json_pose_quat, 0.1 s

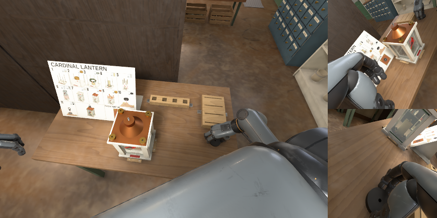R 271 -373 866, 0 0 -100, 44 90 0, 47, tips 17 12 123, 26 76 125, 6 75 124, -13 41 60. L 385 329 1168, -1 1 -100, -50 87 1, 45, tips 17 -16 123, 26 -77 125, 6 -77 125, -13 -40 66. Base. Head -23 57. Camera 114 -27 1595, 50 -21 -84, -39 -92 0
{"right": {"position": [0.271, -0.373, 0.866], "rotation": [0.000, 0.227, 0.974, 0.002], "gripper": 0.047, "thumb": [0.017, 0.012, 0.123], "index": [0.026, 0.076, 0.125], "middle": [0.006, 0.075, 0.124], "ring": [-0.013, 0.041, 0.060]}, "left": {"position": [0.385, 0.329, 1.168], "rotation": [0.002, 0.258, -0.966, -0.003], "gripper": 0.045, "thumb": [0.017, -0.016, 0.123], "index": [0.026, -0.077, 0.125], "middle": [0.006, -0.077, 0.125], "ring": [-0.013, -0.040, 0.066]}, "base": [0.000, 0.000, 0.000], "head": [-0.401, 1.001]}

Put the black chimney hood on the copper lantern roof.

{"right": {"position": [0.270, -0.373, 0.868], "rotation": [0.000, 0.228, 0.974, 0.003], "gripper": 0.032, "thumb": [0.018, 0.023, 0.122], "index": [0.025, 0.070, 0.124], "middle": [0.006, 0.070, 0.123], "ring": [-0.013, 0.041, 0.058]}, "left": {"index": [0.027, -0.077, 0.125]}}
